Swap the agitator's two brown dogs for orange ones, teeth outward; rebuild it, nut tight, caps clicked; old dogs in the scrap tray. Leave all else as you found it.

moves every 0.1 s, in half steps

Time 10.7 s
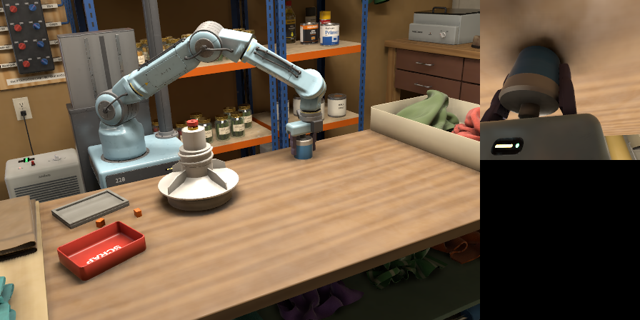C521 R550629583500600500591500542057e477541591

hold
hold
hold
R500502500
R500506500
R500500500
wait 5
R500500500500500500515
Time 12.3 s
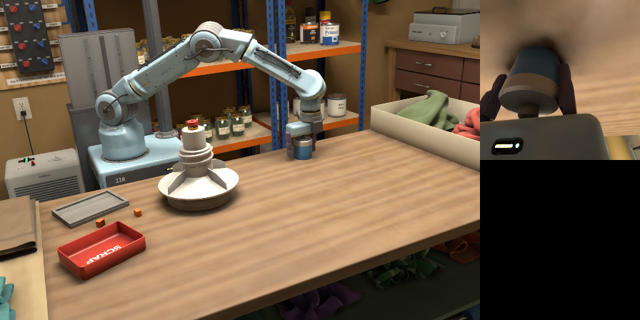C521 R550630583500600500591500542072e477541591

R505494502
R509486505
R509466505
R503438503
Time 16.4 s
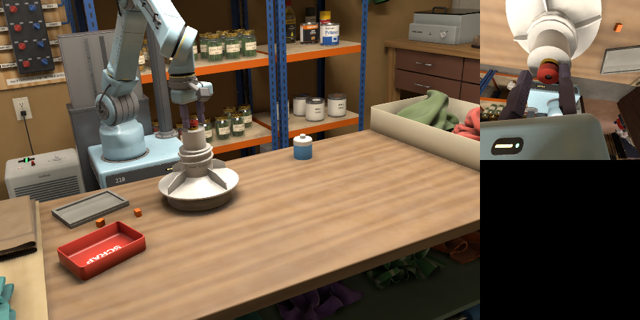C521 R466584517500600500433500426039e431503586

hold
hold
hold
hold
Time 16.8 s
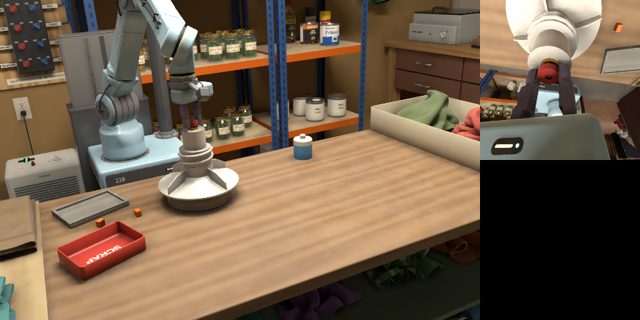C521 R466584517500600500433500426027e431503586

hold
R502500499500492500500
R501500497500478500500
R505500496500460500500
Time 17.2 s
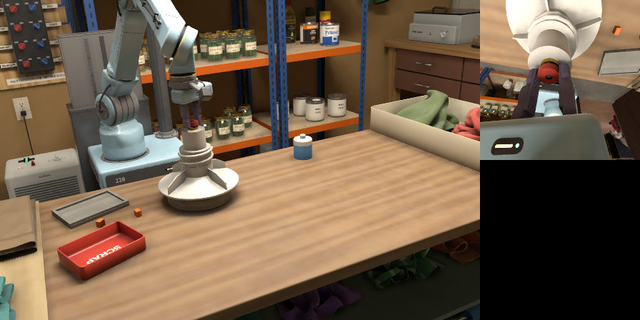C521 R466584517500600500439500421027e430503585

R507500497500442500500
R509500496500422500500
R512498497498402501500
R513498499498394501500
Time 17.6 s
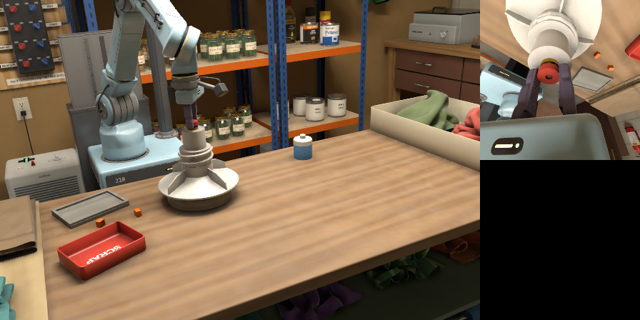C521 R468584516500600500491500400027e428504583

R512498503498390501500
R511498506498390501500
R510498509498390501500
R508498509497390499500
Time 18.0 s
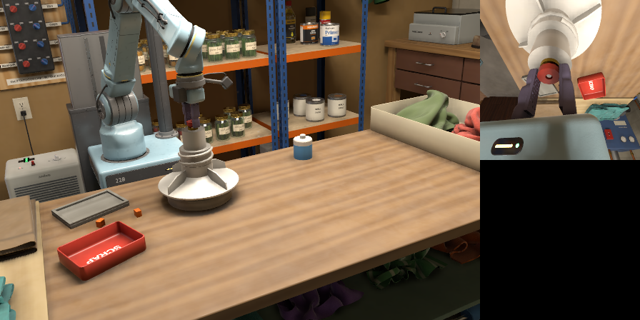C521 R470584517499600500568501427027e426504580

R506498513497390499500
R504498514497392499500
R500498515500392500500
R497498514500390500500
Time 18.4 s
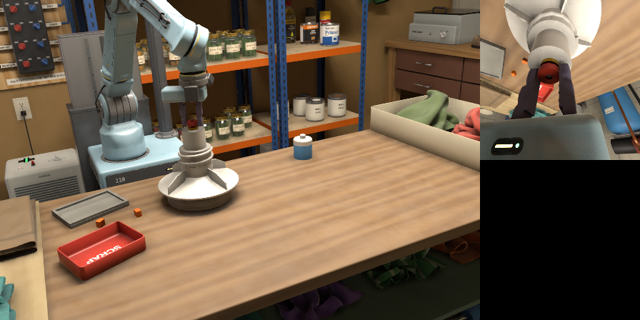C521 R471584519500600500600500501027e422503579

R495500513500392500500
R492500512500396500500
R490500511500398500500e473496492
R489500509500396500500
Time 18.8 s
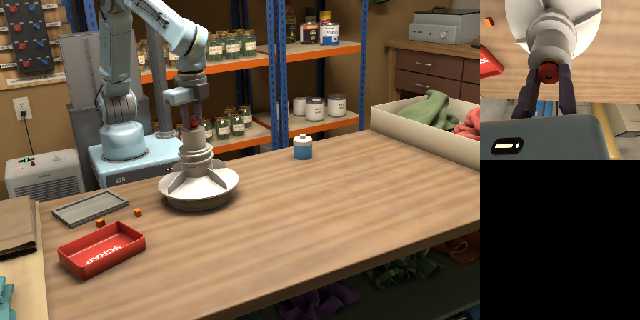C521 R470583522500600500567500574027e417502577

R487500506498398501500
R486500504498394501500
R486500502498396501500
R487500499498396501500
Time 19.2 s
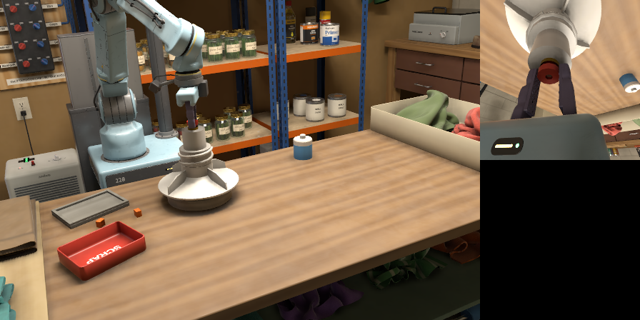C521 R468583523500600501494499600027e412502575

R486500497498396501500
R487500495498396501500
R490500491498396501500
R492500491500394500500
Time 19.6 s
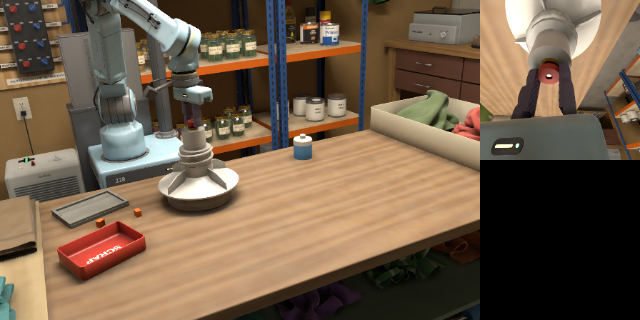C521 R466583522500600500424500565027e408503572

R493500490500400500500
R496500491500430500500
R498500496500472500500
hold
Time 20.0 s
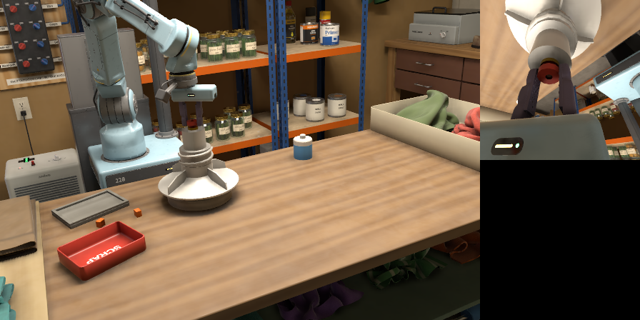C521 R465583520500600500402500520027e405504570

hold
R500500500500502500510
R500500500500500500508
hold
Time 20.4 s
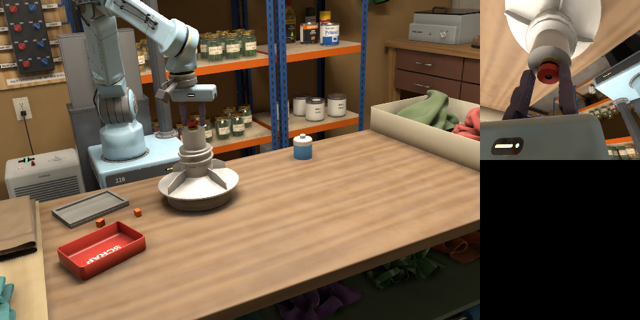C521 R465583520500600500402500520035e405504570

R500500500
R501500502500518500500
R499500507500558500500
R501500513500590500500
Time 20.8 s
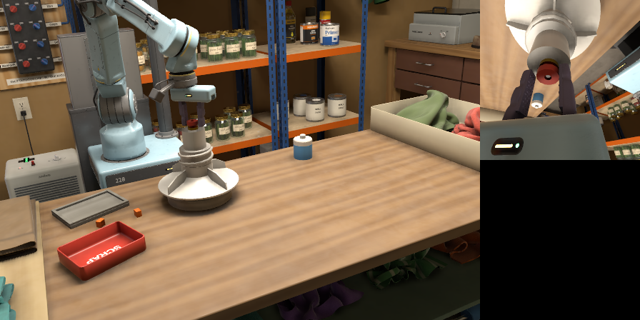C521 R465583521500600500412500547035e406503571

R506500513499602498500
R509500511499604498500
R510500509500604500500
R513500505500604500500
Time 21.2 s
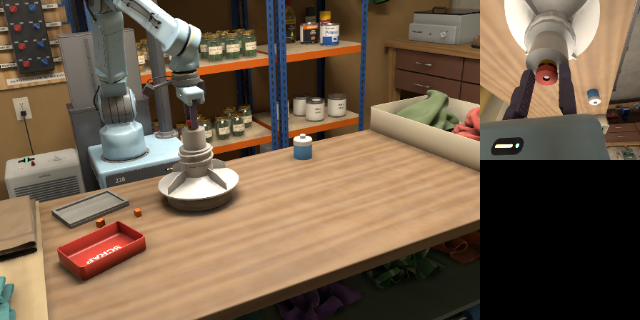C521 R467583523500600500472500596035e410502576

R516498502500602500500
R515498500500602500500
R514500496500604500500
R513500494500604500500e517504499
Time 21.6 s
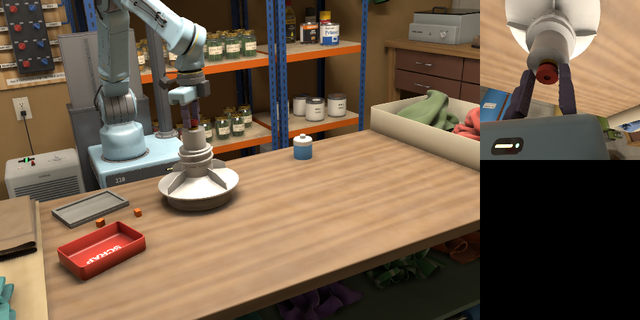C521 R470583523500600500548500588035e415502578

R511500491502602499500
R510500487502608499500
R508500488500606500500
R505500487500608500500
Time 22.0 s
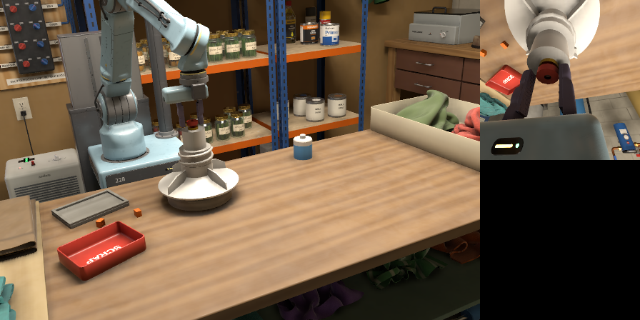C521 R472583521500600500597500525035e420503578

R503500486500610500500
R500500485502608499500
R495500485502608499500
R492502486500608500500
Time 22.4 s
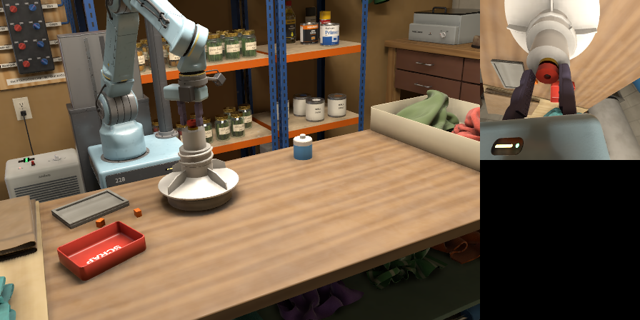C521 R471583517500600500584500446035e424504579

R491500489500610500500
R488500492500608500500
R486500493500610500500
R485500496502610499500
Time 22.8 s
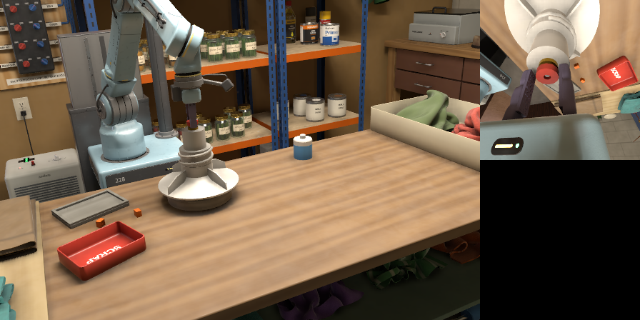C521 R469583515500600500516500401035e427504581

R484500498502608499500
R486500504500606500500
R489500509500608500500
R493500510500580500500
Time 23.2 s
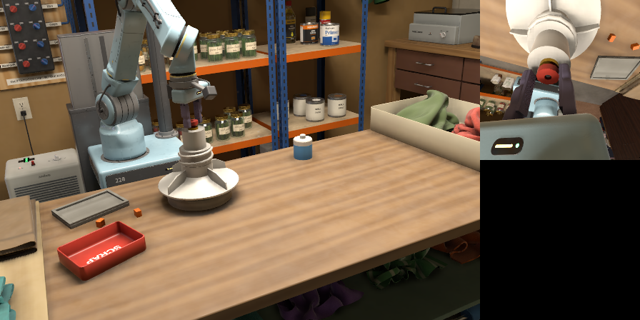C521 R466583517500600500440500420035e430504585

R497500503500534500500
R498500501
hold
R500500500500500500480
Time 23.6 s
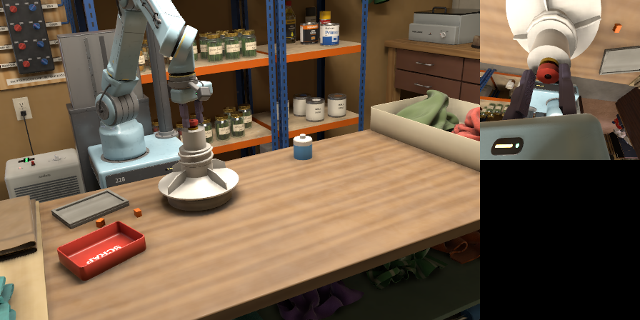C521 R465583517500600500434500425035e431503586

R502500499500496500500
R502500499500490500500
R504500498500466500500
R505500498500434500500
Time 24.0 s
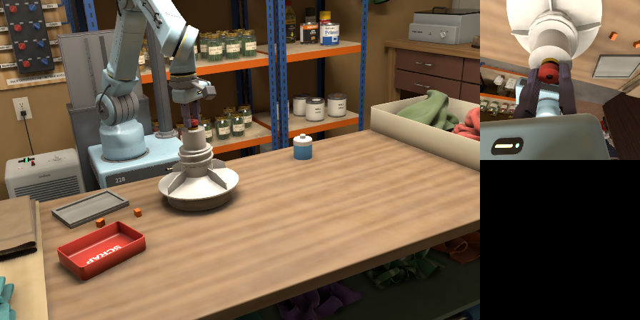C521 R466583517500600500449500414025e430503585

R509500496498410501500
R510498498498396501500
R511498500497392499500
R512498501497388499500
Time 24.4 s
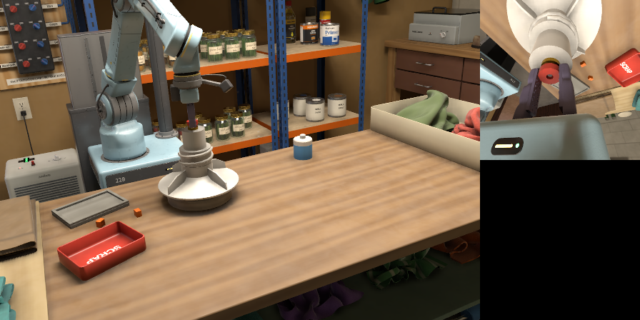C521 R469583516500600500526500403025e428504582

R511498504498388501500
R510498507498392501500
R508498509498390501500
R507498510498390501500
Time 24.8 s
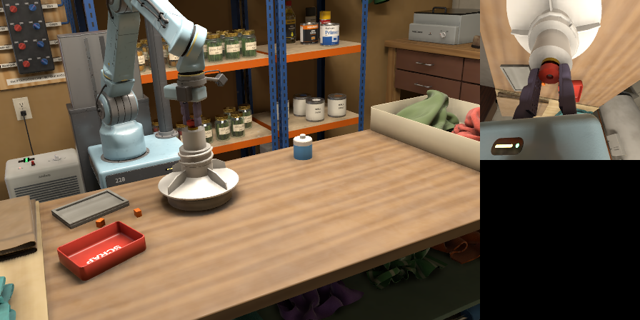C521 R471583518500600501589501454025e425503580

R503498512497390499500
R501498513497390499500
R499500513498388501500e474496492
R497500512500394500500
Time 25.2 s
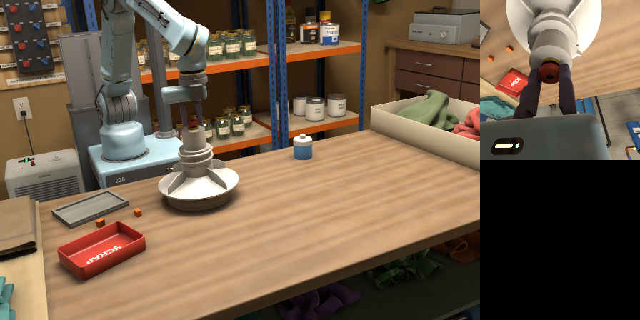C521 R471583520500600500593500536025e420503578

R494500511500396500500
R491500510500396500500
R491500508500396500500
R488500507500396500500
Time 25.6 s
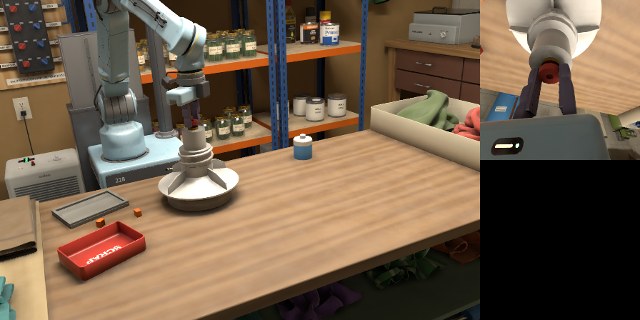C521 R469583522500600500540500592025e415502577

R487500506500396500500
R488500503498396501500
R487500499498394501500
R488500497500396500500
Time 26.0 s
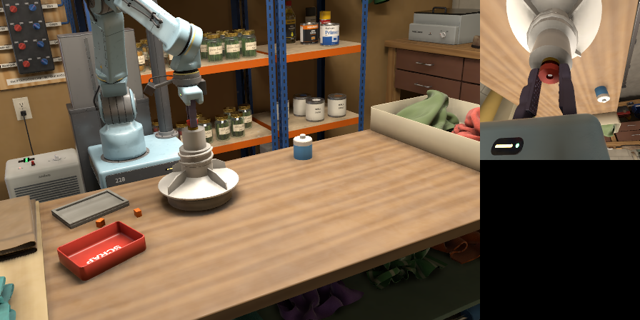C521 R467583522500600500462500592025e411502575

R488500497500394500500
R489500494500396500500
R492500492500396500500
R492500492500400500500
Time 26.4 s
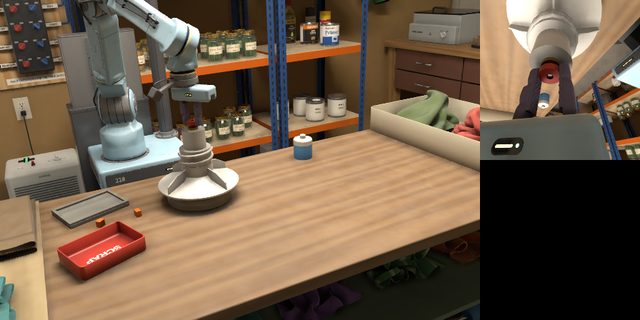C521 R465583521500600500408500538025e407503571

R495500493500436500500
R497500499500476500500
hold
hold
R500500500500500500500
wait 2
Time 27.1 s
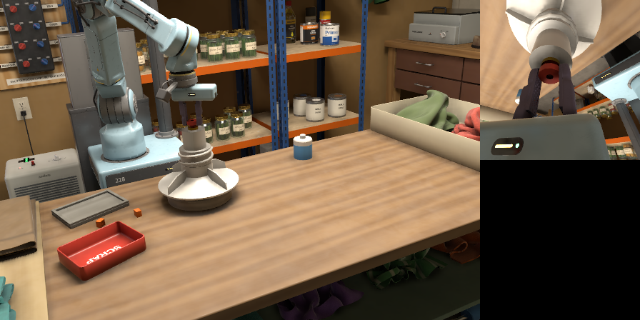C521 R465583520500600500402500518025e405504569

hold
R500500500500500500510
hold
hold
hold
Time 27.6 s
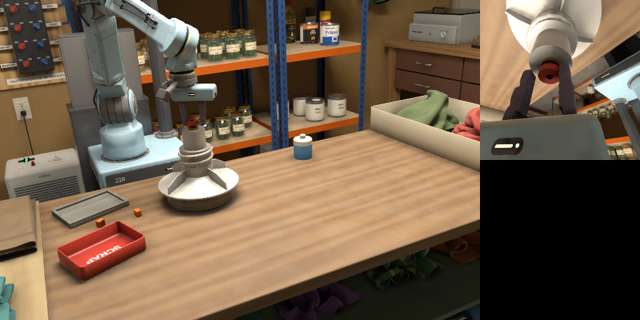C521 R465583520500600500402500518035e405504569

R499500503500514500500
R499500507500550500500
R499500512500580500500
R503500512500596500500
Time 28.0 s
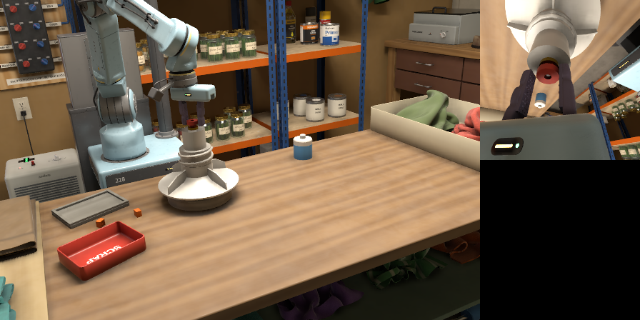C521 R465583521500600500414500550035e407503572

R507500512500600500500
R511500510500602500500
R512500508500602500500
R514500503500600500500
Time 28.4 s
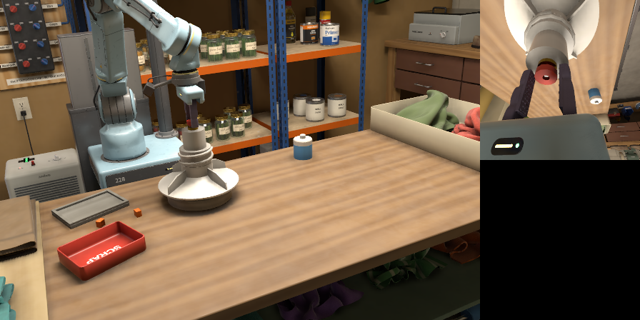C521 R467583524500600500473500596035e411501576

R515500500500600500500
R514500496500602500500
R513500494500602500500
R512500493500604500500
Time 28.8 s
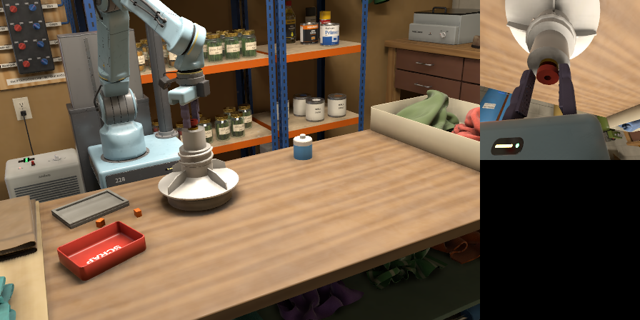C521 R470583523500600500549500587035e416502578

R511500491500604500500
R508500488500606500500
R507500486500608500500
R504500485502606499500
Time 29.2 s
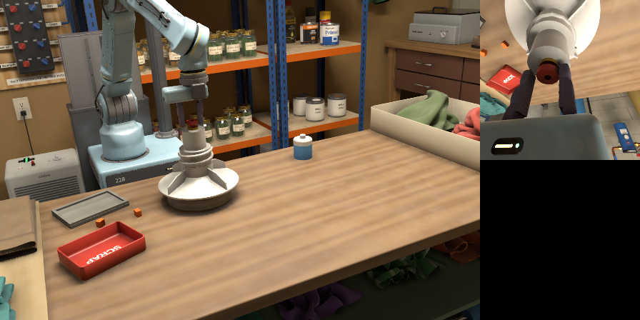C521 R472583520500600500597500525035e421503579

R500500485502608499500
R496500486500606500500
R494500487500606500500
R492500486500608500500
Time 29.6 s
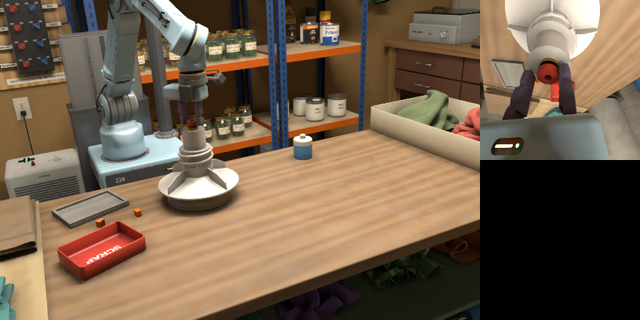C521 R471583517500600500584500446035e425504580

R489500490500606500500
R488500492502606499500
R487500495502606499500
R486500497500608500500
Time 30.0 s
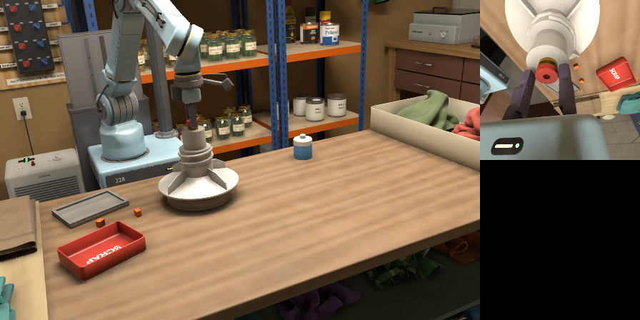C521 R469583515500600500518500402035e429504582

R486500502500606500500
R486500504500606500500
R489500509502608499500
R493500510500582500500
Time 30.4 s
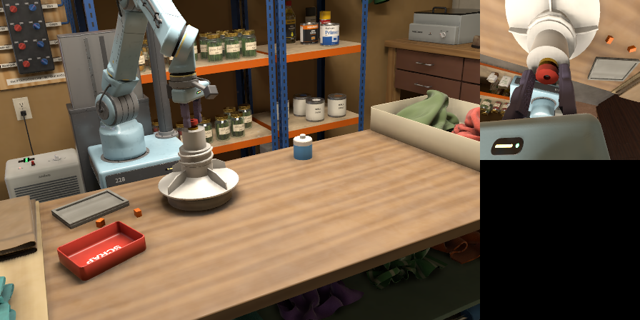C521 R466583516500600500441500419035e432504586

R495500504500540500500
hold
hold
hold
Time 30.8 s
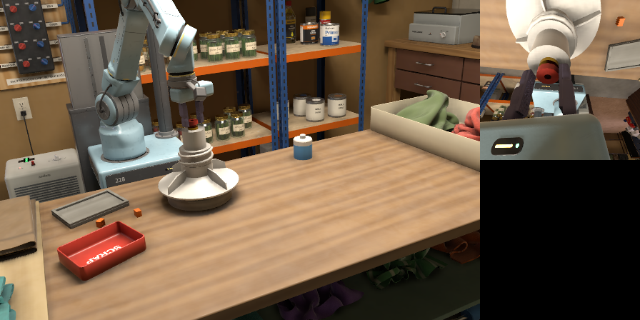C521 R465583517500600500428500431035e432503587

R503500501500494500480
R503500501500482500500
R505500498500452500500
R508500494498422501500e482498484
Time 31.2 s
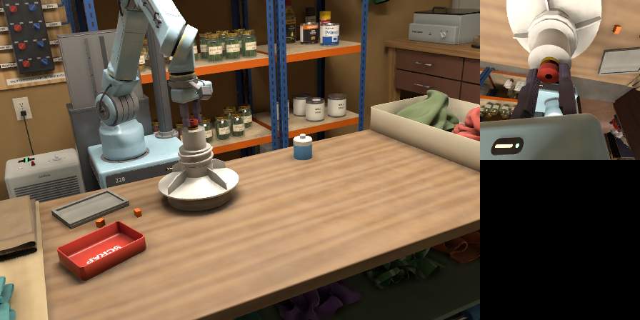C521 R466583517500600500442500419027e431504586

R509500496498404501500
R512498497500394500500
R513498501500390500500
R512498503500392500500
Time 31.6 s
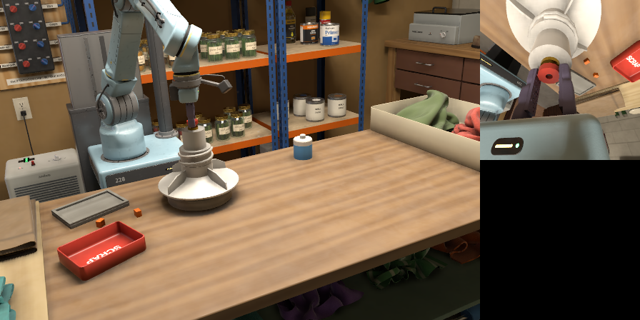C521 R468583516499600500516500401026e428503582

R511498506500392500500
R510498507499392498500
R508498509499388498500
R506498513498392501500
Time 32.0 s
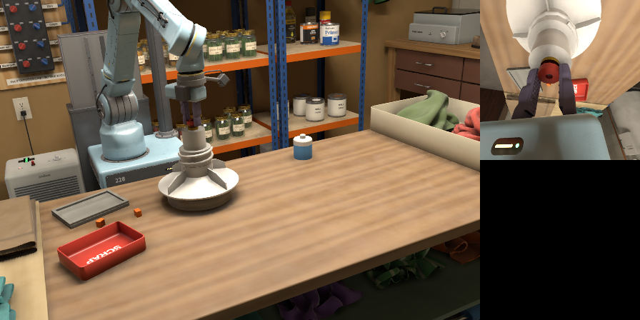C521 R471583518500600500584500446026e425503580

R504498514497392499500
R500498515500390500500
R497498514500392500500
R495498513500394500500
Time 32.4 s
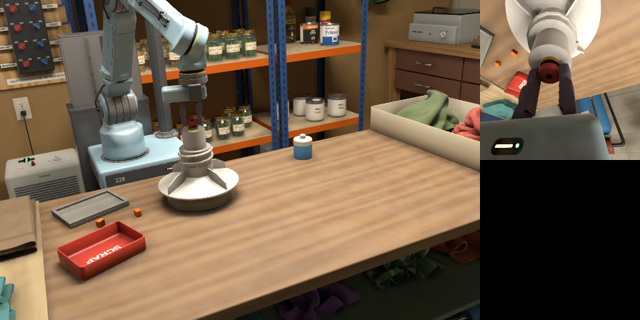C521 R471583520500600500597500526026e421502579

R492500512500398500500
R490500511500396500500
R489500509498396501500
R487500506498396501500
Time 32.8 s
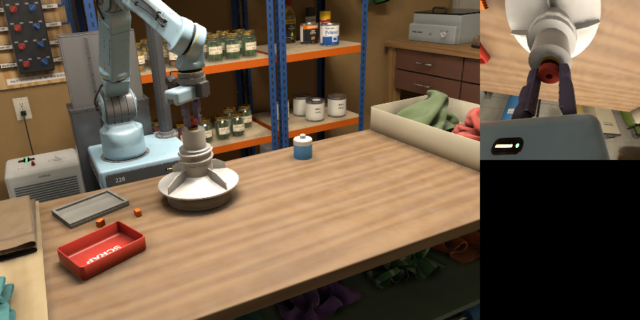C521 R470583522501600500550500587026e416502578

R486500504499394503500
R486500502499396503500
R485500500498396501500
R486500497500394500500
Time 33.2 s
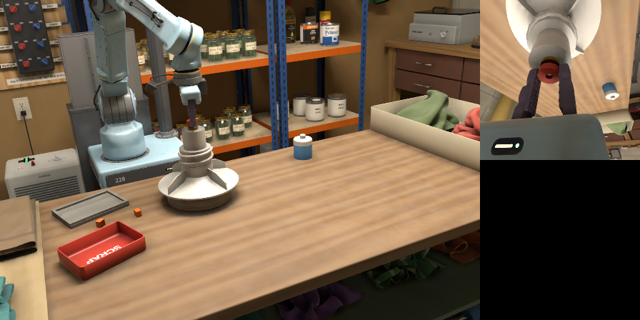C521 R467583523500600500472500596026e412502576

R487500495500396500500e475506483
R488500492498398501500e474506481
R492500491500396500500
R494500492500412500500
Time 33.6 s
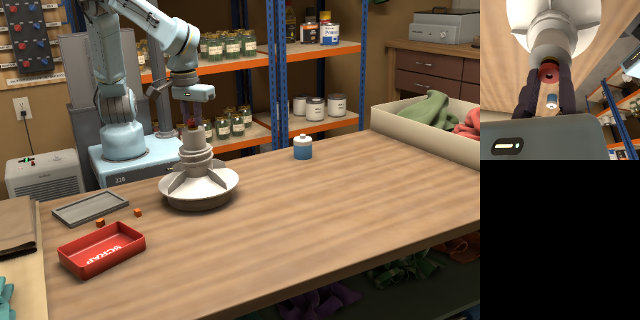C521 R465583521500600500412500547026e407503572

R496500495500452500500
hold
hold
R498500501500500500510
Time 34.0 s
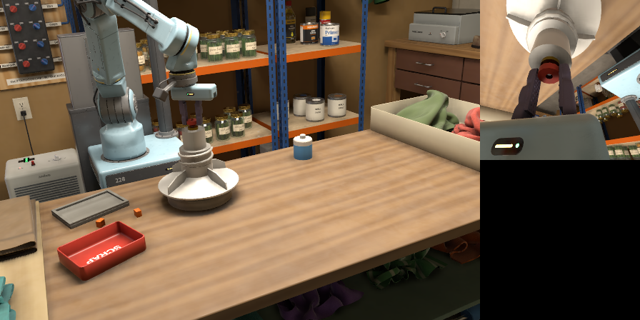C521 R465583520500600500404500528026e406504570

R498500501500500500509
R500500500500502500500
hold
R500500500500504500500
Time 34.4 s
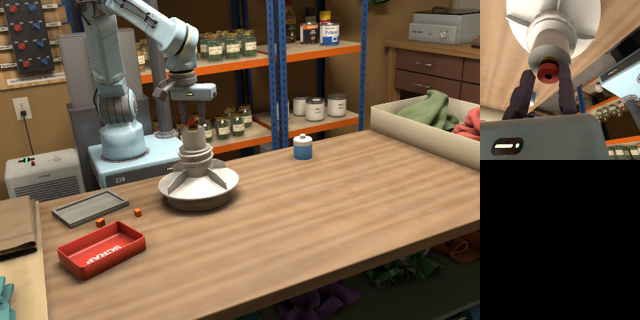C521 R465582520500600500404500528035e406503571

R500500504500536500500
R500502511500578500500
R504502514500598500500
R509500511500602500500
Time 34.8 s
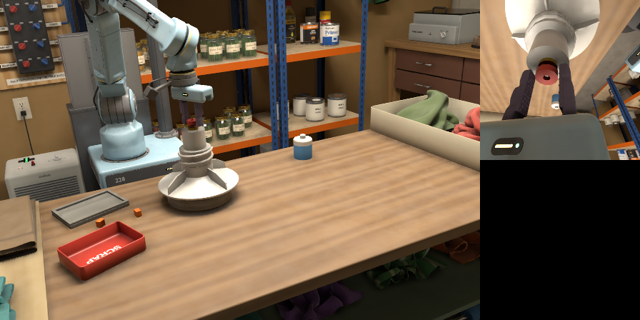C521 R465583522500600500428500569035e408502574

R512500508500600500500
R513500505500600500500
R512498503500600500500
R513498501499602498500
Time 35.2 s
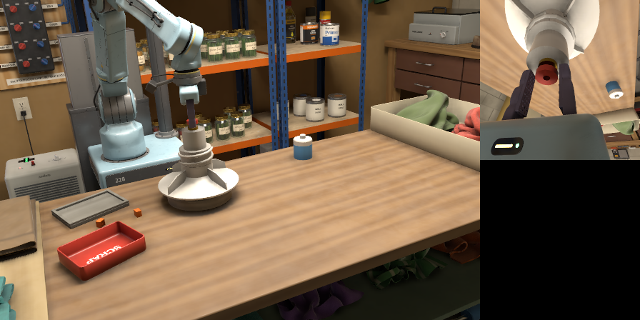C521 R468583524500600500497500600035e413501577

R514500496500602500500
R515500494500604500500
R513502490500606500500
R509500490500608500500
